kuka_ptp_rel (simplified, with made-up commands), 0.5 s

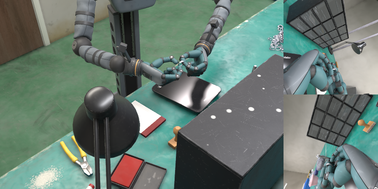R joints 32 24 -25 84 -81 34 -134, 566 -23 942, 5 99 16, 97 -1 -26, 4, tips 17 33 106, 18 60 108, 6 44 74, -10 40 65, -21 39 59. L joints 65 38 -88 86 79 17 97, 566 -19 939, 11 -98 18, -98 -7 20, 0, tips 18 -40 106, 19 -51 108, 7 -44 68, -10 -41 61, -21 -40 55. Torso joints 641. Camera 1328 -457 1581, -70 26 -66, 38 92 -3

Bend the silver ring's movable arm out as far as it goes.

R: PTP_REL {A1 3.61, A2 2.90, A3 -3.03, A4 0.78, A5 -4.52, A6 1.99, A7 3.29}
R: GRIP(3.8)
L: PTP_REL {A1 5.01, A2 1.89, A3 -0.70, A4 2.19, A5 -1.09, A6 -10.50, A7 -0.29}
L: SET_thumb({thumb_x -0.5, thumb_y -3.2, thumb_z -2.1})
L: SET_index({index_x 0.1, index_y 2.2, index_z -2.1})
L: SET_middle({middle_x 0.1, middle_y 0.0, middle_z -1.0})
L: SET_ring({ring_x -0.8, ring_y -0.8, ring_z -1.2})
